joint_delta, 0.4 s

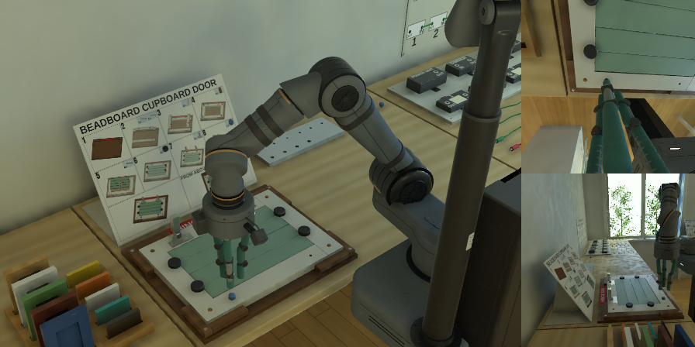R joints 8 -78 27 99 -17 64 6, 341 324 877, 0 -1 -100, 73 -68 0, 25. Torso joints 665. Base. Camera -550 945 1906, 64 -50 -58, -62 -79 0

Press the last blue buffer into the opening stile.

R501499499502500499500500 B500465500
